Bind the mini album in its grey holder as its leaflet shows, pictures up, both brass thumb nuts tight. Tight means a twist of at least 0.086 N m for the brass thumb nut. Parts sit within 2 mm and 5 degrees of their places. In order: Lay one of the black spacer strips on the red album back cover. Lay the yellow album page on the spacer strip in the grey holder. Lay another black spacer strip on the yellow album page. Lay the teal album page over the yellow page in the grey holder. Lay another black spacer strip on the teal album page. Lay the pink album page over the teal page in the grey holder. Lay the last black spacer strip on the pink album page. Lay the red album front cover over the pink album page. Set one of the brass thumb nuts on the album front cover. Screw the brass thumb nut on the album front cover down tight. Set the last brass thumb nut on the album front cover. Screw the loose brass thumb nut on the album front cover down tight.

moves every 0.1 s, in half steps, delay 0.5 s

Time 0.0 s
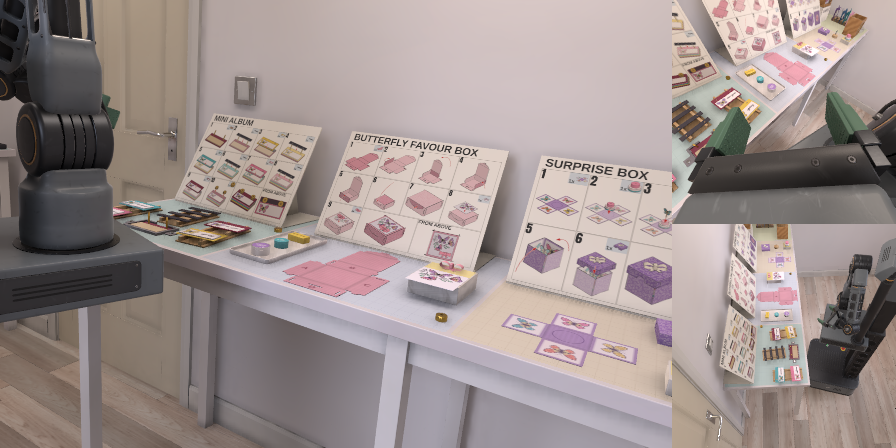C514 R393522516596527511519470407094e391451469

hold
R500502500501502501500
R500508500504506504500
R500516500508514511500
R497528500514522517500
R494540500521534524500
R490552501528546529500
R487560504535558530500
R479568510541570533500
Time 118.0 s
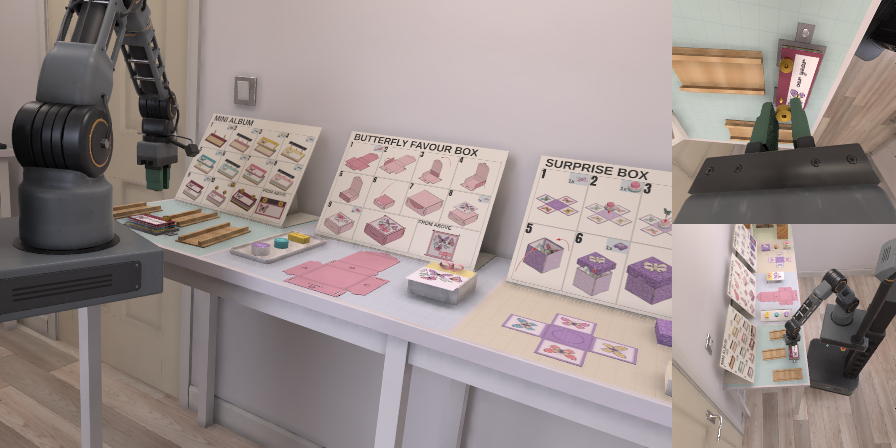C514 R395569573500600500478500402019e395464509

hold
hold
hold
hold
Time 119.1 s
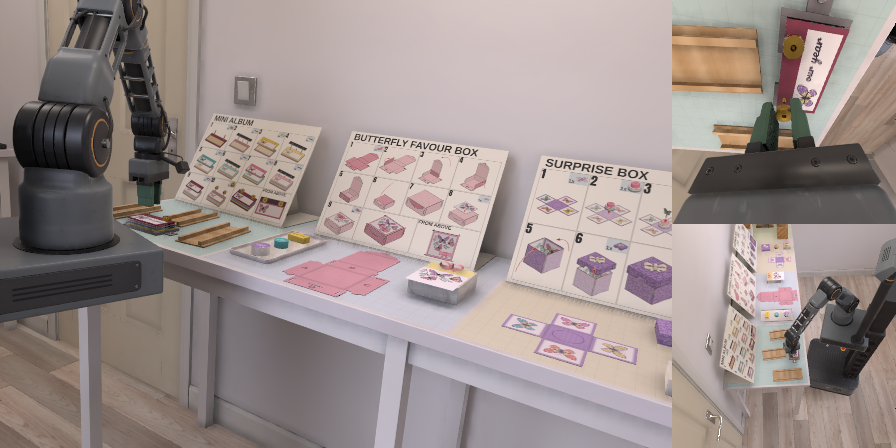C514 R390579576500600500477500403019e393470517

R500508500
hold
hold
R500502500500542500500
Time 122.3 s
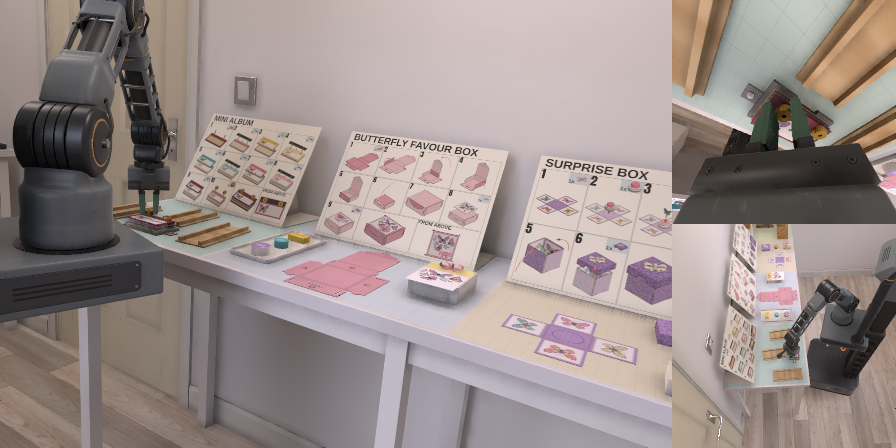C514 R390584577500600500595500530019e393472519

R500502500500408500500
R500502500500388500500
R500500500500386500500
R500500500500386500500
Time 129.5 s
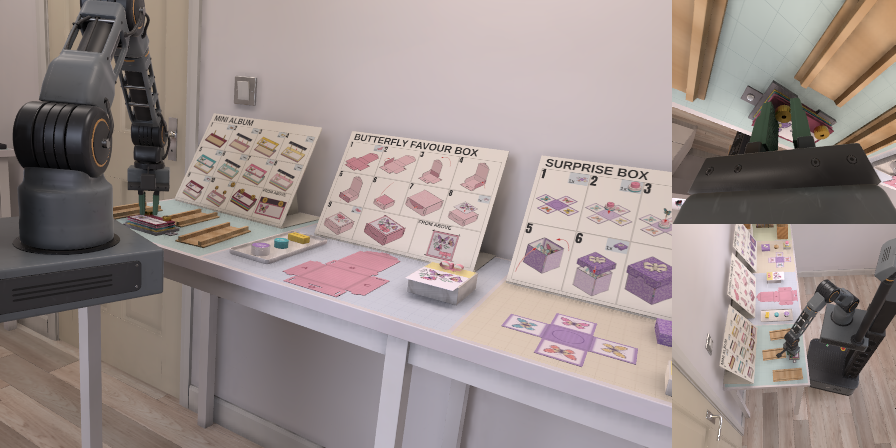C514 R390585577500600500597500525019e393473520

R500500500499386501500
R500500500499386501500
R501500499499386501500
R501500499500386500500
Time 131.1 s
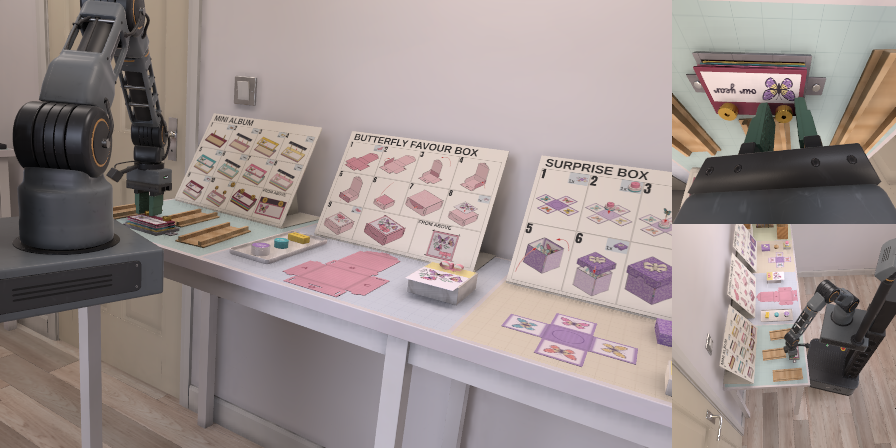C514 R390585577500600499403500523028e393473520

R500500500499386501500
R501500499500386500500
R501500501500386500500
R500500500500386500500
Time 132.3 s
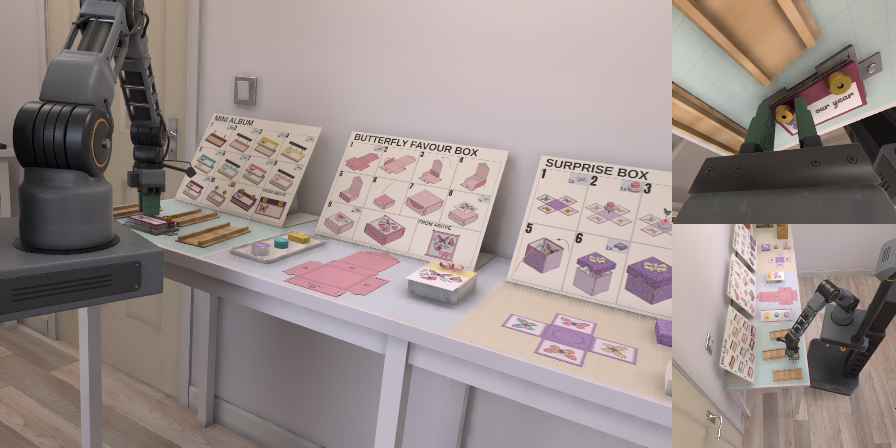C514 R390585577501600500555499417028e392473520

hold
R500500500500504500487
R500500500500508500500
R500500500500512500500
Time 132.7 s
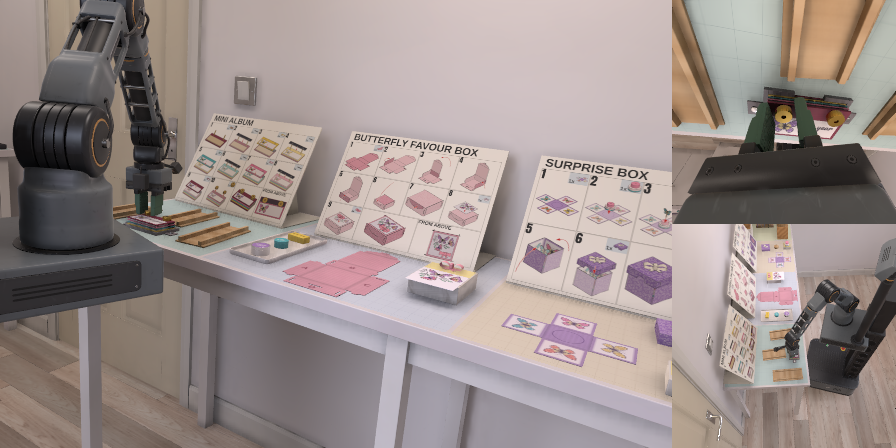C514 R390585577501600500598499482028e393473520

R500498500500520500500
R500500500500554500500
R500500500501590499500
R500500500501610499500
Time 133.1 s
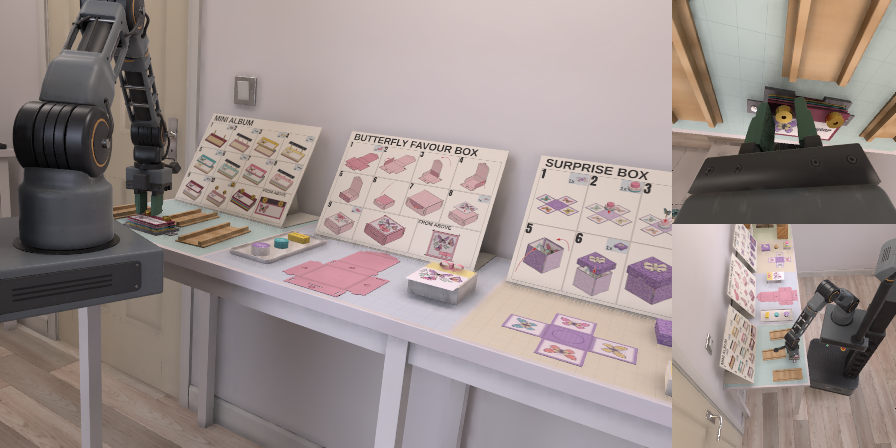C514 R390585577500600500598500483028e393473520

R500500500501612499495
R500500500503612500500
R500500500503612500500
R500500500500614500500
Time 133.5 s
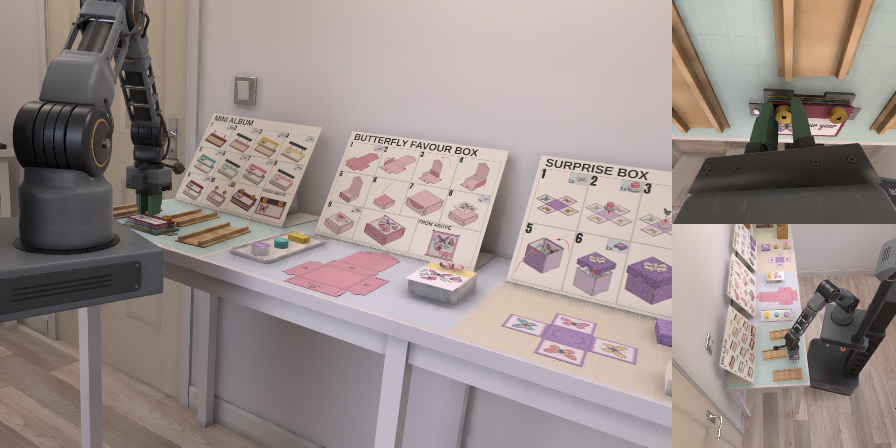C514 R390585577500600500593499463019e393473520

R500500500500614500500
R500500500500612500500
R500500500501612499500
R500500500501612499500
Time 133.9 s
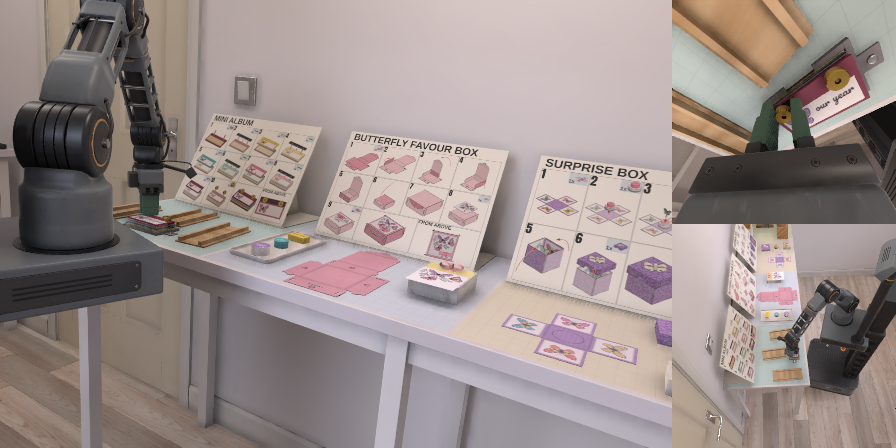C514 R390585577501600500537500407019e392473520

R500500500503612500500
R500500500503612500500
R500500500501612499500
R500500500500614500500
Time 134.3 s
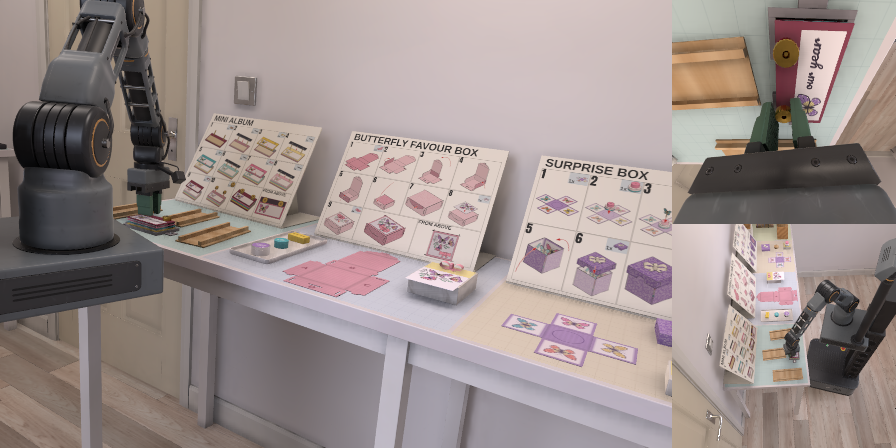C514 R390585577501600499457500410019e392473520

R500500500500612500500
R500500500501612499500
R500500500501612499500
R500500500501614499500
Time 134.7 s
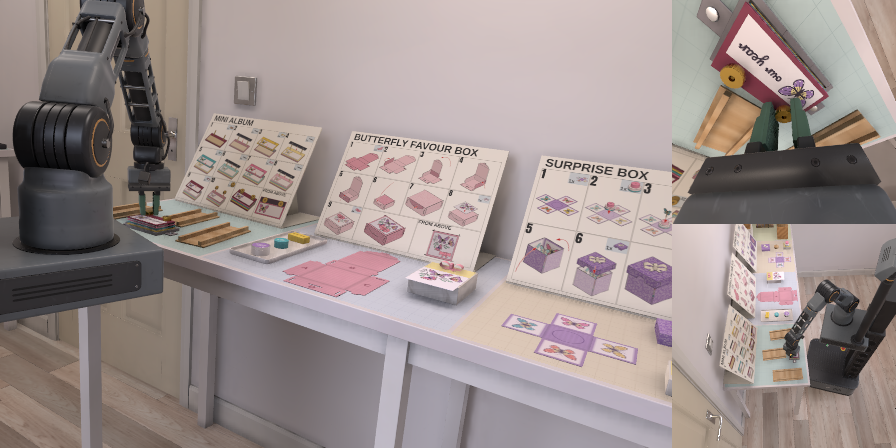C514 R390585576501600500405501469019e392473520

R500500500501614499500
R500500500501612499500
R500500500501612501500
R500500500501612501500
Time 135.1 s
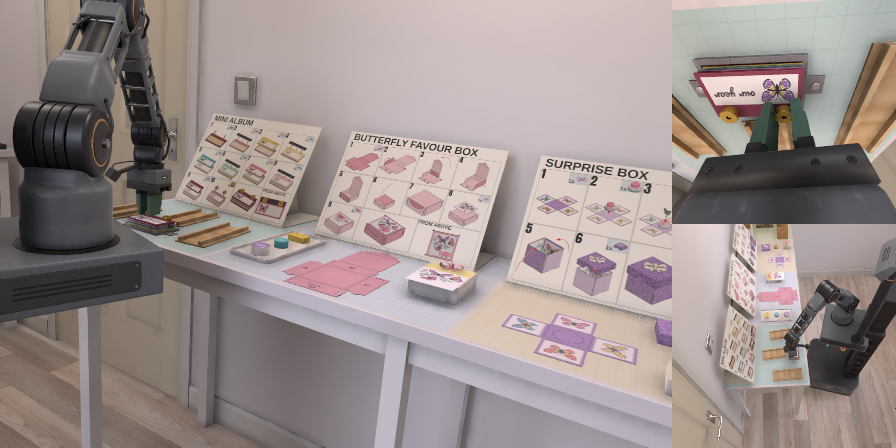C514 R390585576501600499413501549019e393473520

R500500500501614499500
R500500500501614499500
R500500500501612499500
R500500500501612499500
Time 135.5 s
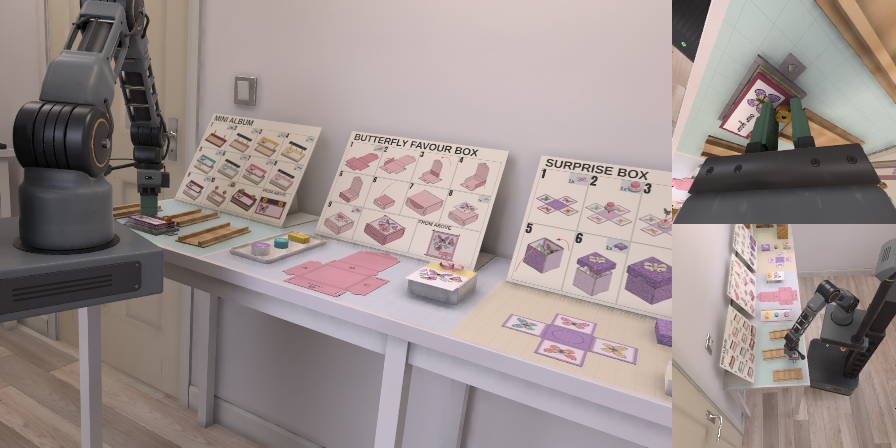C514 R390585577501600499477501597019e392473520

R500500500501606499500
R500500500501568499500
hold
R500500500500504500500
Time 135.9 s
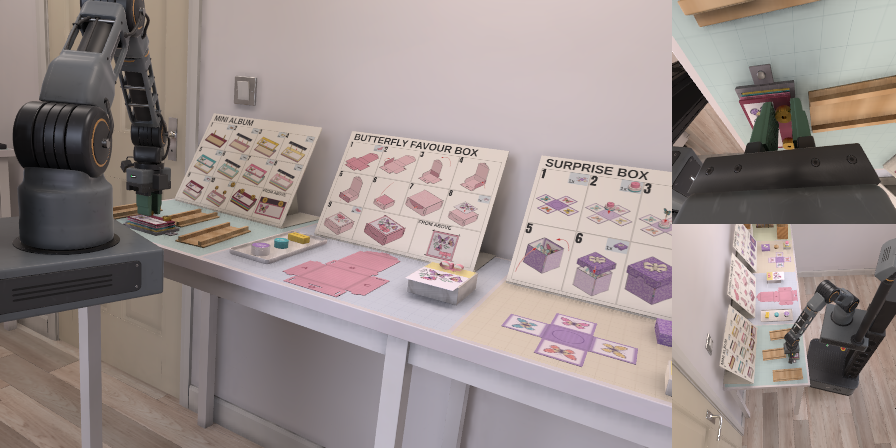C514 R390585577500600499556500583019e393473520

hold
hold
R500500500500496500510
R500500500500486500509
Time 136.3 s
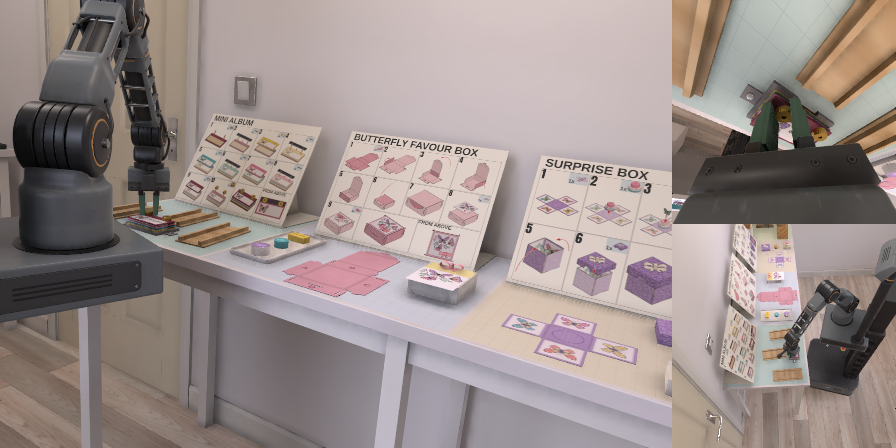C514 R390585577500600500596500528019e393473520

R500500500500448500500
R500500500500410500500
R500500500500390500500
R500500500499386501500
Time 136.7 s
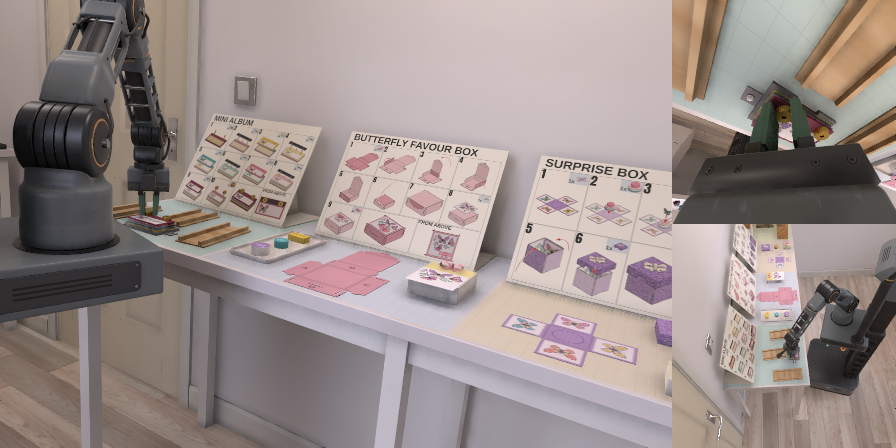C514 R390585577500600500596500527019e393473520

R500500500499386501500
R501500499499388501500
R501498499499388501500
R500498500499386501500
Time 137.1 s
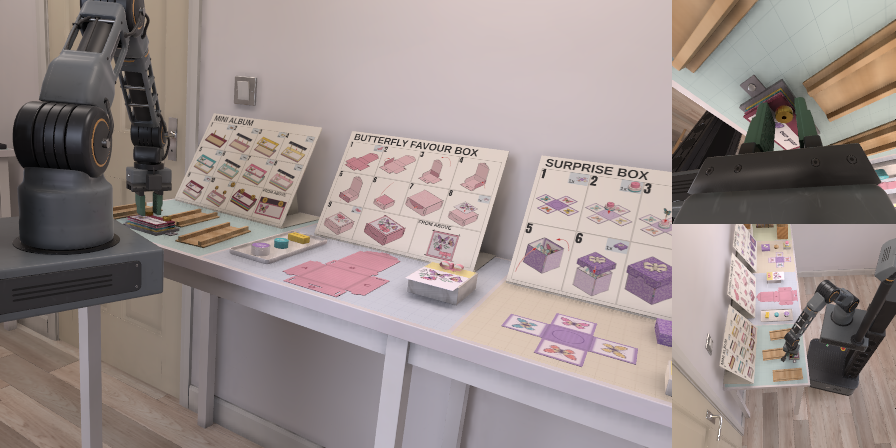C514 R390585577500600500575500566028e393473520

R500500500500386500500
R500500500500386500500
R500500500499386501500
R500500500499386501500
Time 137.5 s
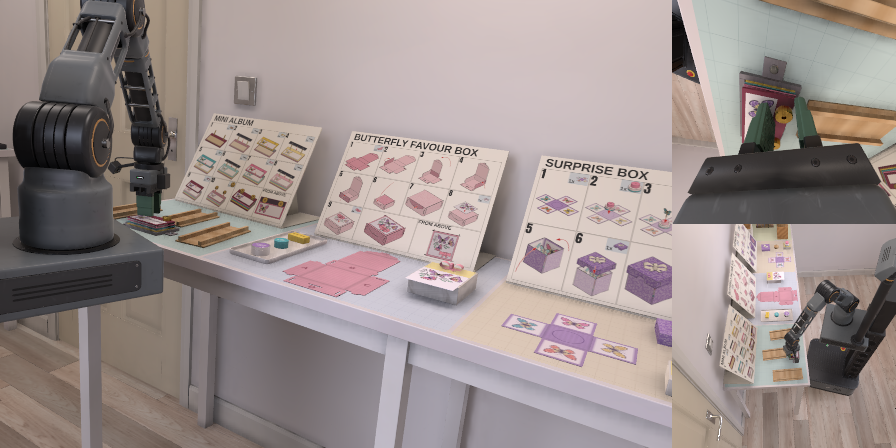C514 R390585576500600499502501600028e393473520

R500500500499386501500
R500500500499386501500
R500500500500386500500
R501500499500386500500
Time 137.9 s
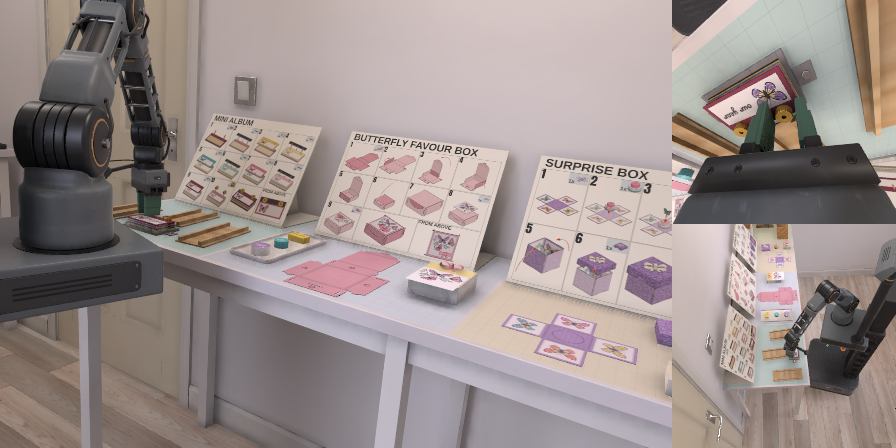C514 R390585576500600499435501576028e393473520

R501498499499386501500
R500500500499388501500
R500500500500386500500
R500500500500386500500
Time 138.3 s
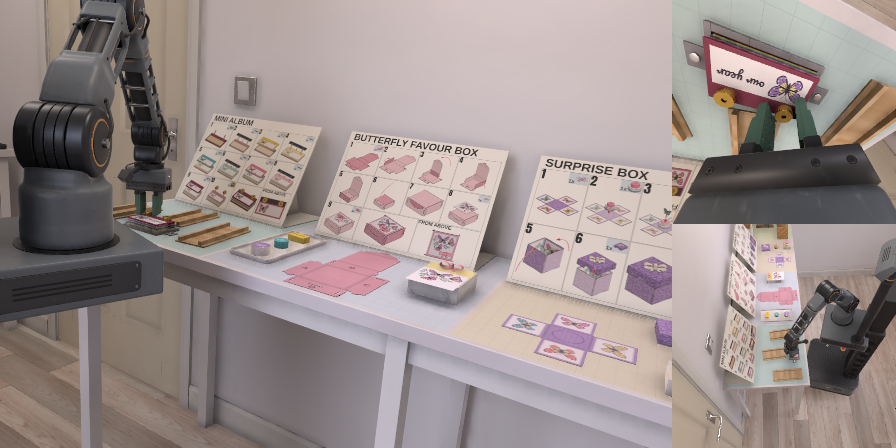C514 R390585577500600499400500492028e393473520

R500500500500386500500
R500500500499386501500
R500500500499386501500
R501500501500388500500
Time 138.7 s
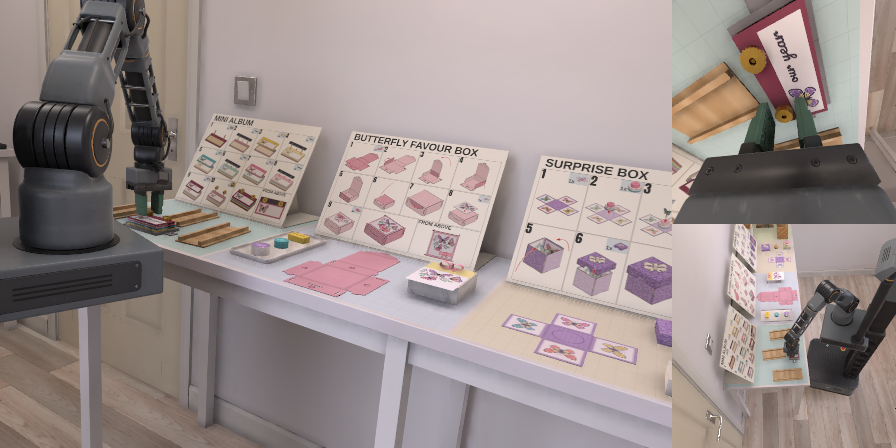C514 R390585577500600499439499421028e393473520

R500500500500388500500
R500500500500386500500
R500500500499386501500
R501500499499394501500
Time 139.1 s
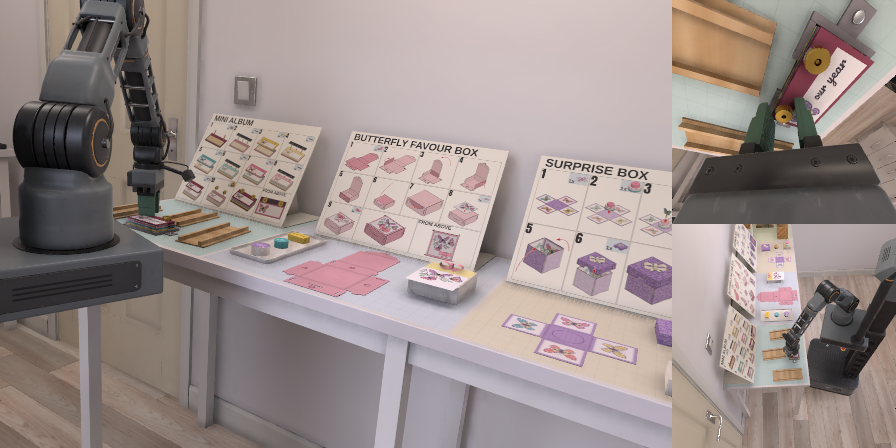C514 R390585577501600499517499402028e392473520

R500500500500432500500
hold
R500500500500496500500
hold
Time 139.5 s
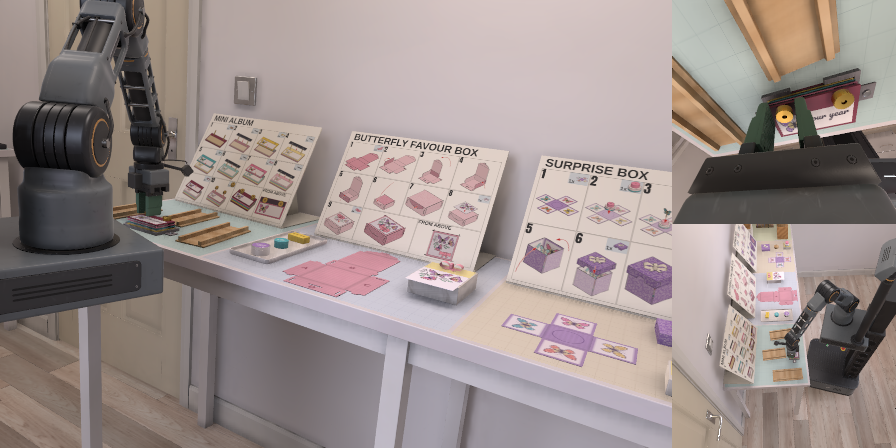C514 R390585577501600500584499446028e392473520

hold
R500500500500506500487
R500500500500510500500
R500500500500512500500
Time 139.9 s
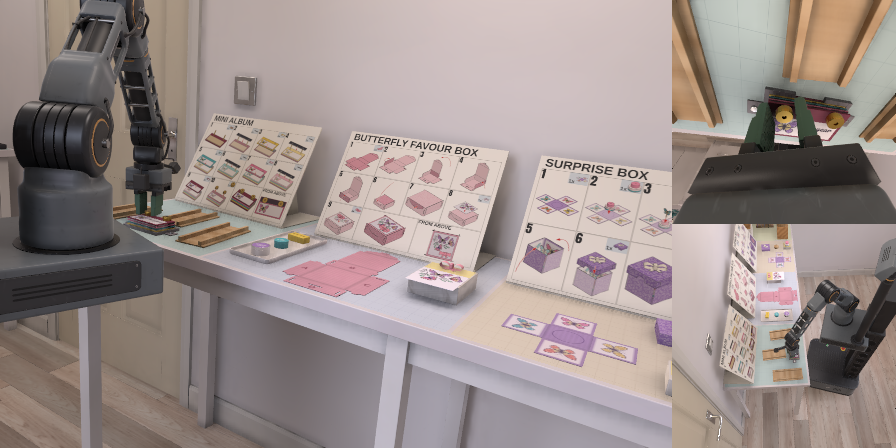C514 R390585577501600500599499484028e392473520

R500500500500520500500
R500500500500554500500
R500500500501590499500
R500500500501608499495
R500500500501612499500
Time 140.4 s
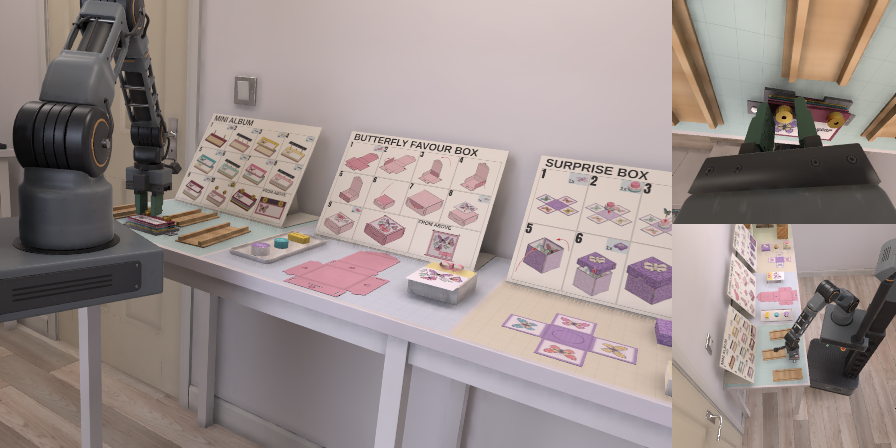C514 R390585577501600500598499482028e393473520

R500500500501612501500
R500500500501612501500
R500500500501612499500
R500500500501612499500
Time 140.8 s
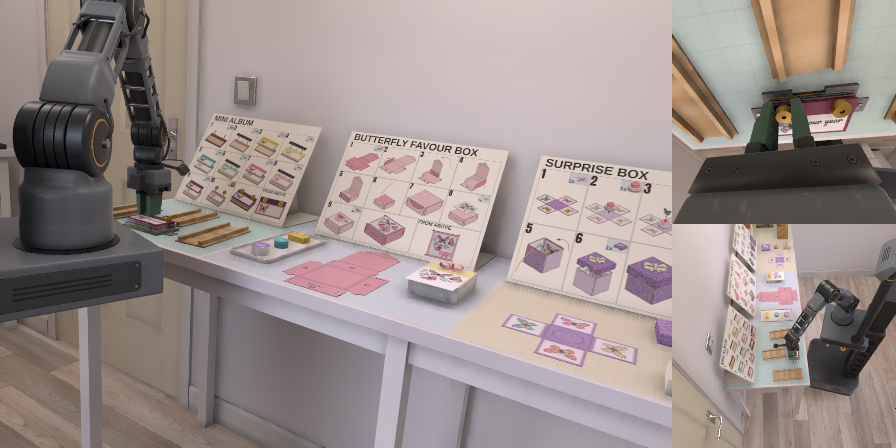C514 R390585577501600500584499446019e392473520

R500500500501614499500
R500500500501614501500
R500500500501612501500
R500500500501612499500
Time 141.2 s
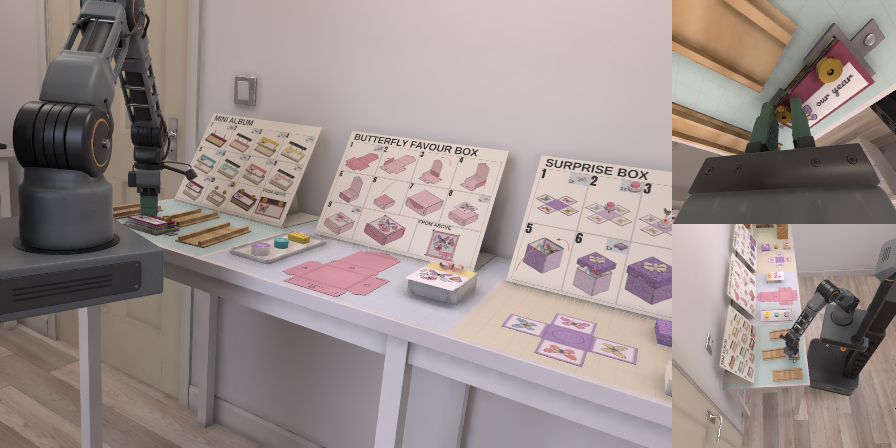C514 R390585577500600500518500402019e393473520

R500500500501612499500
R500500500501612499500
R500500500500614500500
R500500500500614500500
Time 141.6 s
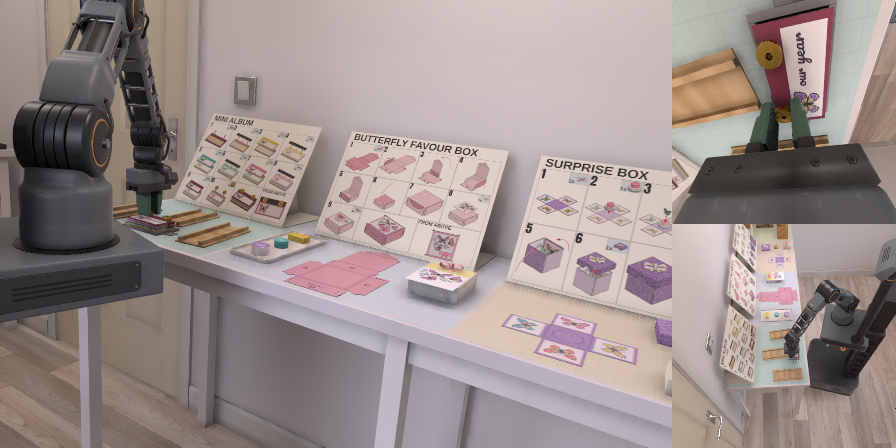C514 R390585576501600500440500420019e393473520

R500500500501612499500
R500500500501612499500
R500500500501612499500
R500500500501612499500
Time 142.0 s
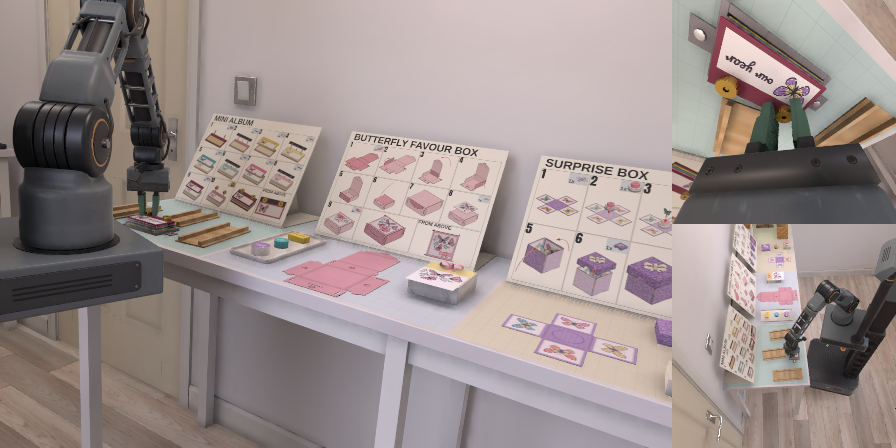C514 R390585576501600500401501490019e393473520

R500500500501612499500
R500500500503612500500
R500500500503614500500
R500500500501614501500
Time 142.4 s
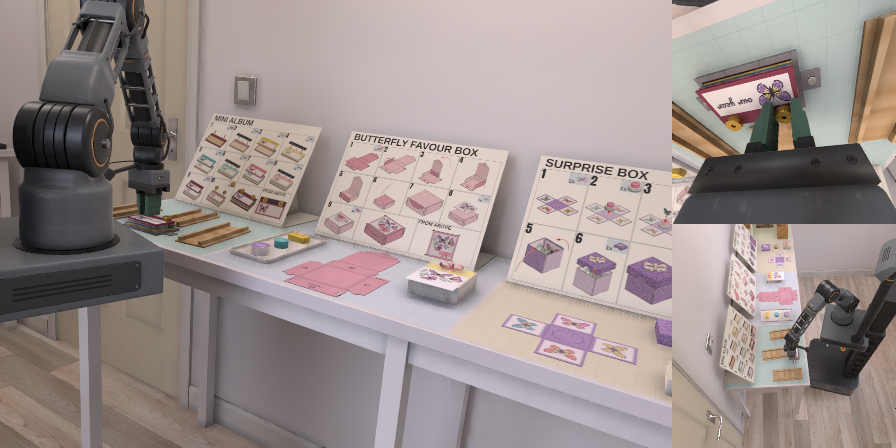C514 R390585576501600499425501566019e392473520

R500500500500612500500
R500500500501612499500
R500500500501614499500
R500500500501606499500
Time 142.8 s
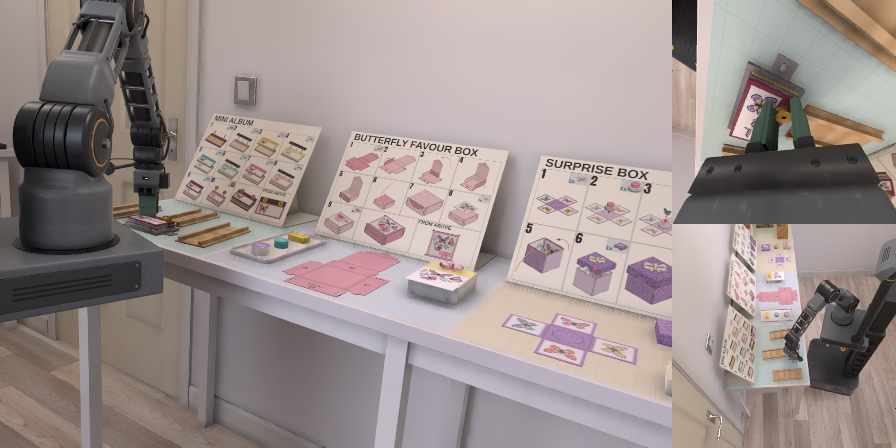C514 R390585577501600500497500600019e392473520

R500500500500568500500
hold
hold
hold
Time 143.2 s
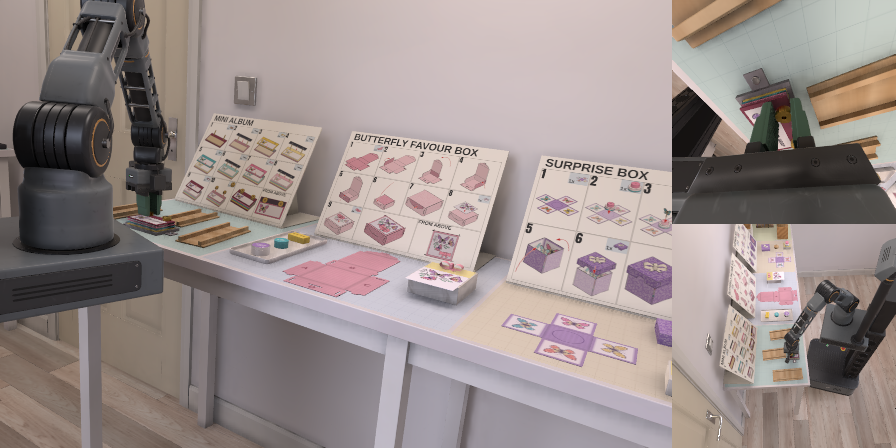C514 R390585577500600500572500570019e393473520

R500498500500496500510
R500498500500486500509
R500498500500452500500
R500498500500416500500
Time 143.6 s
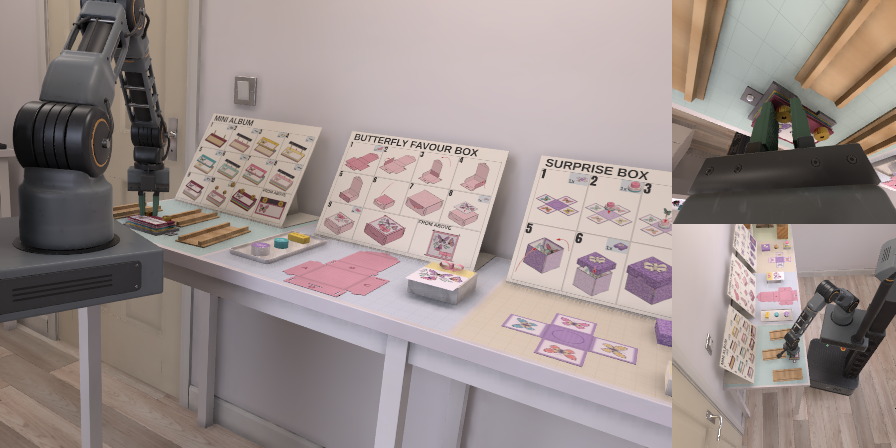C514 R390585577500600500596500526019e393473520

R500498500500396500500
R501500499500392500500
R501500499500392500500
R500500500499394501500
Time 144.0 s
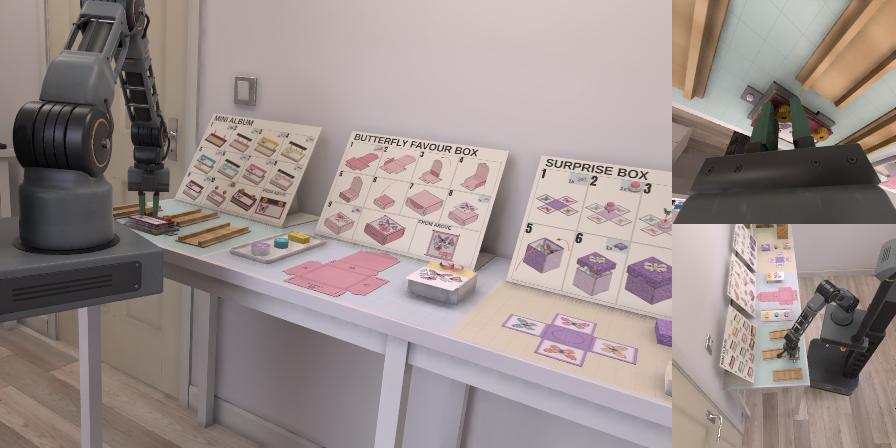C514 R390585577500600499595500530019e393473520

R500500500499392501500
R500500500499392501500
R500500500500392500500
R500500500500392500500
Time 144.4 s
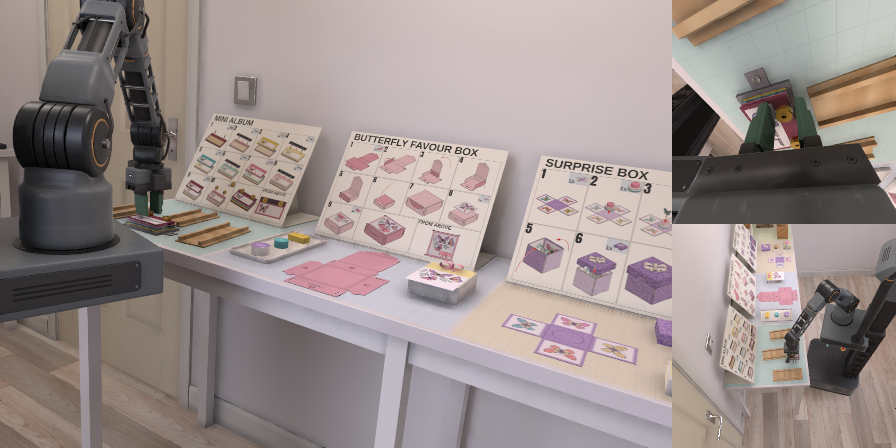C514 R390585577500600500554500584028e393473520

R500500500499392501500
R500500500499392501500
R500500500500392500500
R500500500500392500500
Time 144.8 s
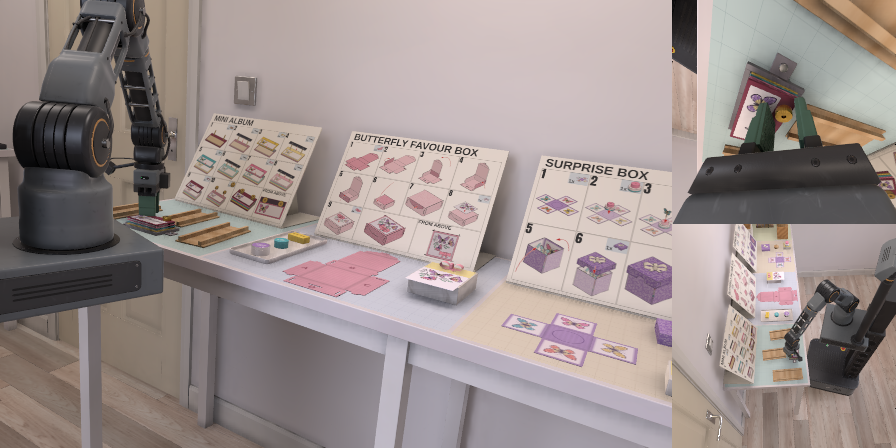C514 R390585577500600500489500599028e393473520

R500500500499392501500
R501500499499394501500
R501500499500394500500
R500498500500392500500
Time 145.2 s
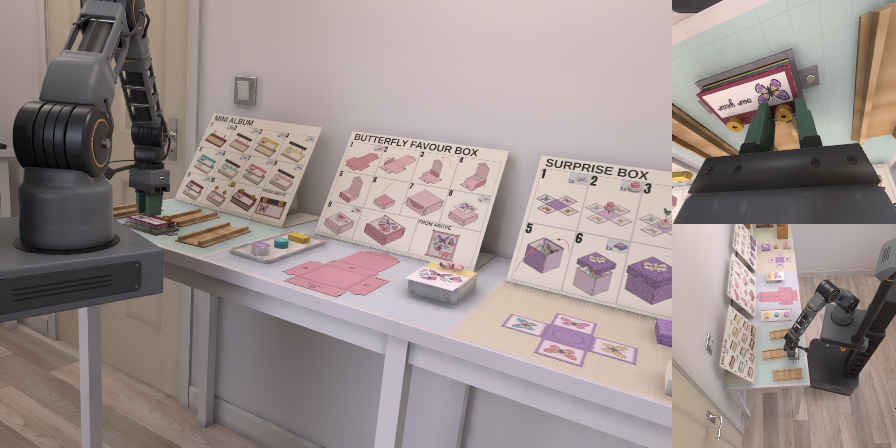C514 R390585577500600499422500562028e393473520

R500500500500392500500
R500500500499392501500
R500500500499392501500
R500500500500392500500
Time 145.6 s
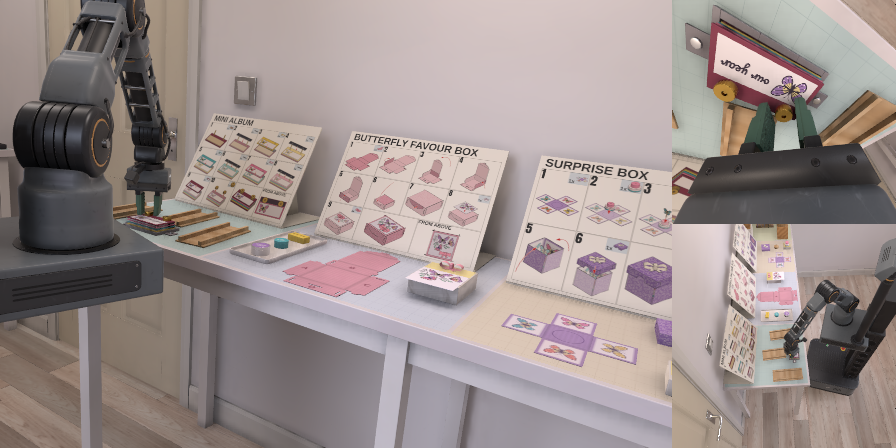C514 R390585577500600499402499479028e393473520

R500500500500392500500
R500498500500392500500
R500500500500394500500
R500500500500394500500
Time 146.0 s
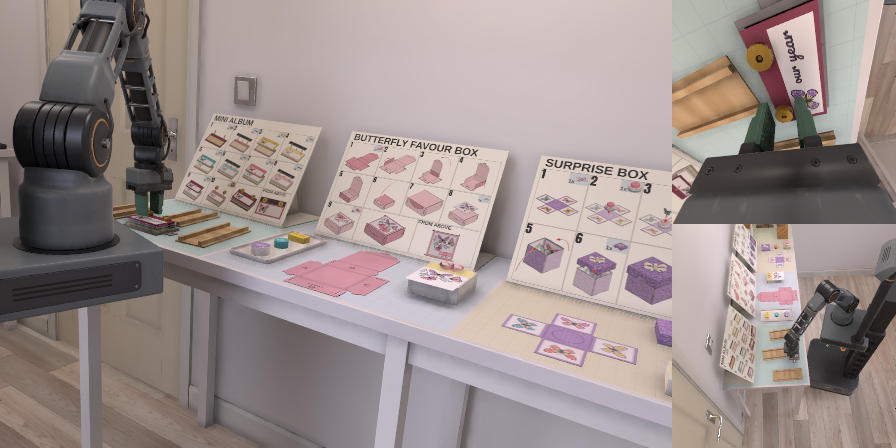C514 R390585576500600499446499416028e393473520

R501500499499392501500
R501500499499398501500
R500500500500436500500
R500500500500476500500
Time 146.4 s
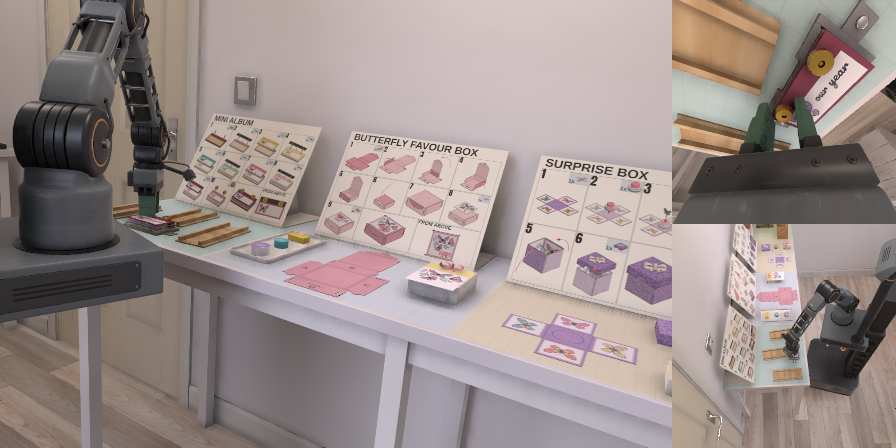C514 R390585577501600499522499402028e393473520

hold
hold
R500500500500506500485
R500500500500510500500
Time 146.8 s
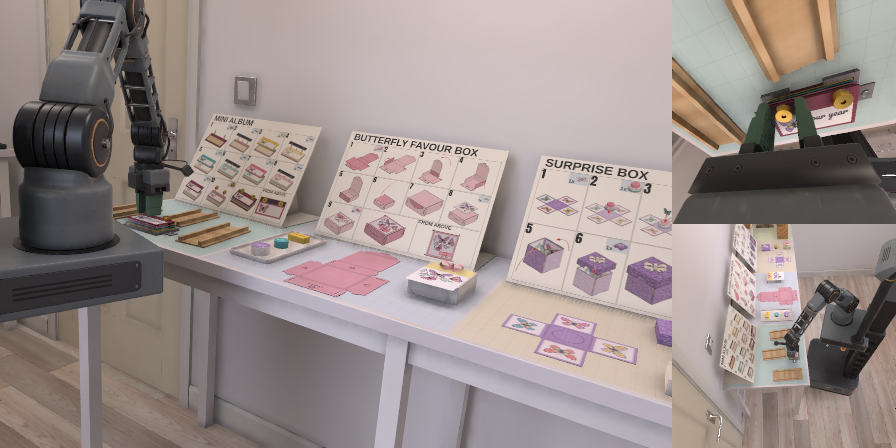C514 R390585576501600499584499445028e393473520

R500500500500512500500
R500500500500520500500
R500500500501554499500
R500500500501590499500
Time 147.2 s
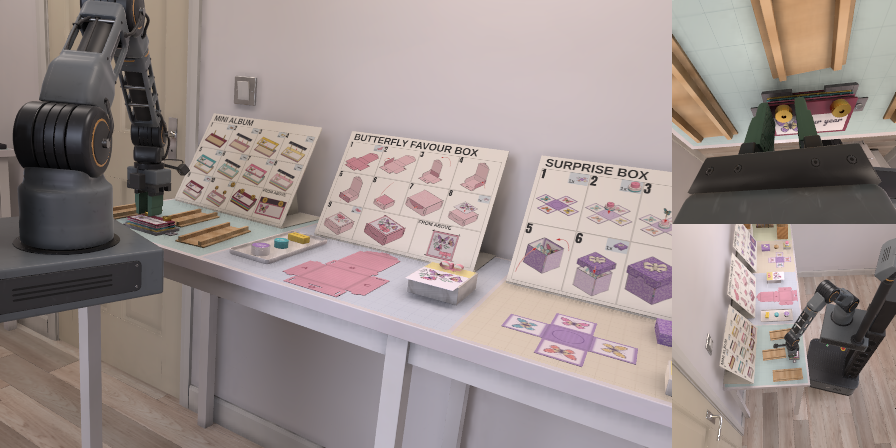C514 R390585576501600499589499455028e393473520

R500500500501608499493
R500500500501612499504
R500500500501614499500
R500500500501614499500
